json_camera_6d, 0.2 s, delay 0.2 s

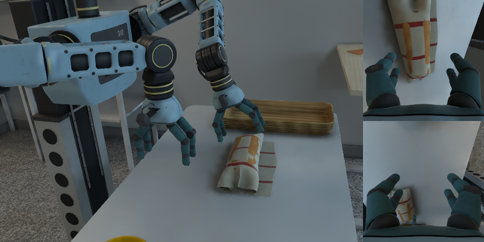R -34 70 738, 8 91 40, -93 -8 37, 91, tips 19 -53 131, 19 54 131, -19 54 131, -19 -54 131. L 168 26 947, 40 88 25, 85 -25 -48, 104, tips 18 60 131, 19 -60 131, -19 -60 131, -19 59 131. Base. Camera 530, -9 -91 -40
{"right": {"position": [-0.034, 0.070, 0.738], "rotation": [-0.364, 0.402, -0.840, -0.928, -0.076, 0.366], "gripper": 0.091, "thumb": [0.019, -0.053, 0.131], "index": [0.019, 0.054, 0.131], "middle": [-0.019, 0.054, 0.131], "ring": [-0.019, -0.054, 0.131]}, "left": {"position": [0.168, 0.026, 0.947], "rotation": [0.357, -0.402, 0.843, 0.845, -0.245, -0.475], "gripper": 0.104, "thumb": [0.018, 0.060, 0.131], "index": [0.019, -0.060, 0.131], "middle": [-0.019, -0.060, 0.131], "ring": [-0.019, 0.059, 0.131]}, "base": [0.000, 0.000, 0.000]}

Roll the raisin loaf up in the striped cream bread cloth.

{"right": {"position": [-0.034, 0.070, 0.738], "rotation": [-0.364, 0.401, -0.840, -0.928, -0.076, 0.366], "gripper": 0.091, "thumb": [0.019, -0.054, 0.131], "index": [0.019, 0.055, 0.131], "middle": [-0.019, 0.054, 0.131], "ring": [-0.019, -0.054, 0.131]}, "left": {"position": [0.165, 0.070, 0.963], "rotation": [0.297, -0.408, 0.863, 0.789, -0.404, -0.463], "gripper": 0.093, "thumb": [0.018, 0.055, 0.131], "index": [0.019, -0.055, 0.131], "middle": [-0.019, -0.056, 0.131], "ring": [-0.019, 0.055, 0.131]}, "base": [0.000, 0.000, 0.000]}
